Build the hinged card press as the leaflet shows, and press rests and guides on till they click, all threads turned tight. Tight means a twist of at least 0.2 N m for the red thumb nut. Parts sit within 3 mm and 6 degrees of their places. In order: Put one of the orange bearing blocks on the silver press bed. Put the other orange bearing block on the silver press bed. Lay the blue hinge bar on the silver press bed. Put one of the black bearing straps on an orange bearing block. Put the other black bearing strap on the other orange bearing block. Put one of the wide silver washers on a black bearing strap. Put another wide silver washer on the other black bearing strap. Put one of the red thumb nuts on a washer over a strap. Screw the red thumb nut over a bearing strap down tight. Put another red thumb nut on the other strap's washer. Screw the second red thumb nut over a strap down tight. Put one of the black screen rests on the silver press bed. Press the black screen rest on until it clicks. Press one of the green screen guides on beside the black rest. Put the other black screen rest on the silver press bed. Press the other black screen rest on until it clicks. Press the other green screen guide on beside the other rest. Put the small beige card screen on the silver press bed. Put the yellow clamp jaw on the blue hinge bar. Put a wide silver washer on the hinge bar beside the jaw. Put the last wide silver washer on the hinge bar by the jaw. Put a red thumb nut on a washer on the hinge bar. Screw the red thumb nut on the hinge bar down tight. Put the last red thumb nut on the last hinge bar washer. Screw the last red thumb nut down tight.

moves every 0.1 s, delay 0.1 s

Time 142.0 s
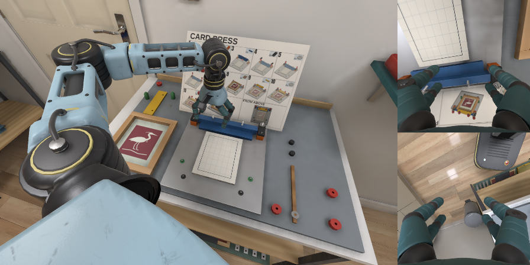C550 R608596221500600500423500564070t519457631i519543631m481543631r481457631e595551146 L512610360503600498411503545092t519555630i519446630m481447630r481553630e437552341 E547550

Lt500508499
Lt500504499m500496500
Lt500502500
L500500497500502500500t500494500i500507500m500507500r500493500
L503500489500510500500t500487500i500513500m500512500r500487500
L507500478501521500500t500488500i500512500m500511500r500488500
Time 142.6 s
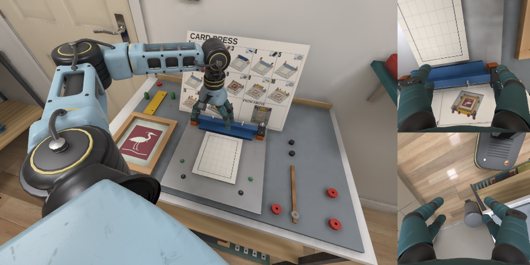C550 R608596221500600500423500564070t519457631i519543631m481543631r481457631e595551146 L512610360502600498411503546108t519562631i519438631m481438632r481563631e437552341 E547550

L512500463501536500500t500488500i500512500m500511500r500489500
L517501450501548500500t500488500i500512500m500511500r500489500
L520501440501557500500t500488500i500512500m500511500r500488500
Re500500500 L522501435501562499500t500488500i500512500m500511500r500489500e523498508
L523501433501564499500t500488500i500512500m500511500r500489500
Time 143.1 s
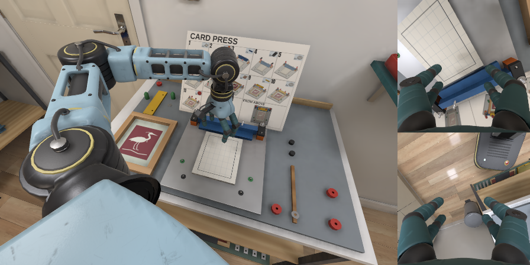C550 R608596221500600500423500564070t519457631i519543631m481543631r481457631e596551146 L517611346502600499442502581073t519544631i519455631m481453632r481546631e440553342 E547550

L524501433501565499500t500488500i500512500m500511500r500488500
L525502433501566500500t500490500i500512500m500511500r500488500
L528501434501566500500t500495500i500505500m500511500r500490500
L531501436500566500500t500497500i500505500m500505500r500495500e561499505
L534501437500566500500i500502500r500499500e567499500
